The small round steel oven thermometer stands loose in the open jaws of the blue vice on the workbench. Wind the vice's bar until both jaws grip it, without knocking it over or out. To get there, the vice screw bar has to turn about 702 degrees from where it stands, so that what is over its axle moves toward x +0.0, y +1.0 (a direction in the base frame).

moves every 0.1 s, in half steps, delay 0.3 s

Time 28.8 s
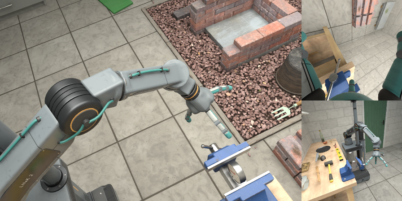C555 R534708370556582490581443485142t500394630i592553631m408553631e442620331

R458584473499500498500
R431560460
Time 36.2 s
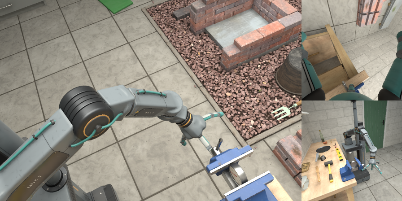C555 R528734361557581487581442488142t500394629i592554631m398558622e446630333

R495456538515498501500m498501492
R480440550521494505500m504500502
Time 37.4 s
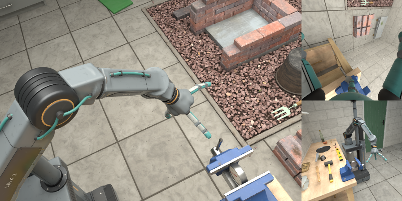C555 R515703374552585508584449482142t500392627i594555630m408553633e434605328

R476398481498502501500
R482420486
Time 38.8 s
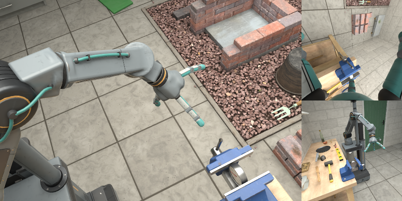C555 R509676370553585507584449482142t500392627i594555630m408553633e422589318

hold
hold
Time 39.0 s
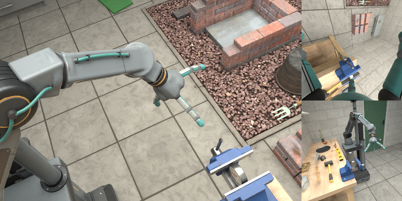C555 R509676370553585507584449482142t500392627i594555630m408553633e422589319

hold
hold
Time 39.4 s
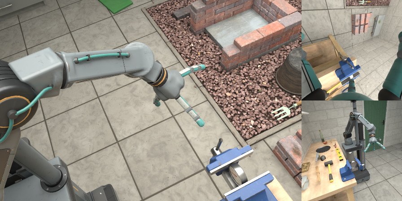C555 R509676370553585507584449482142t500392627i594555630m408553633e422589319

hold
hold
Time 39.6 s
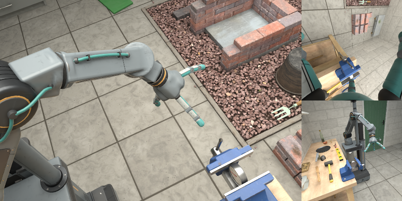C555 R509676370553585507584449482142t500392627i594555630m408553633e422589319

hold
hold
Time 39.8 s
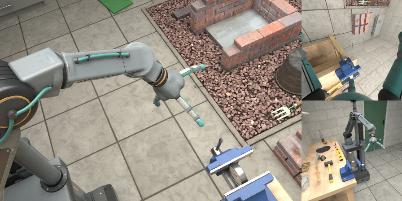C555 R509676370553585507584449482142t500392627i594555630m408553633e422589319

hold
hold
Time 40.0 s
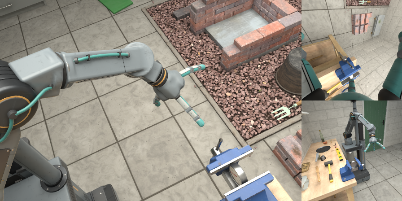C555 R509676370553585507584449482142t500392627i594555630m408553633e422589319

done
